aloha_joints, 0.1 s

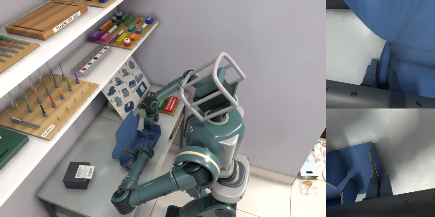R joints 72 47 -88 108 75 -83 61, 424 -192 783, 0 1 -100, -1 -100 -1, 2. L joints 67 36 -99 119 22 -83 93, 457 108 780, 65 3 -76, 0 -100 -3, 17. Torso joints 325. Base. Camera -53 819 1984, 27 -68 -68, -93 -36 -1
[1.170, 0.630, -1.720, 2.085, 0.380, -1.442, 1.619, 0.16, 1.260, 0.826, -1.537, 1.880, 1.314, -1.447, 1.073, 0.02, 0.325, 0.000, 0.000, 0.000]

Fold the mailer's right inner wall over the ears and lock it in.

[1.149, 0.621, -1.742, 2.061, 0.324, -1.434, 1.642, 0.16, 1.286, 0.818, -1.516, 1.890, 1.345, -1.482, 1.082, 0.00, 0.324, 0.000, 0.000, 0.000]
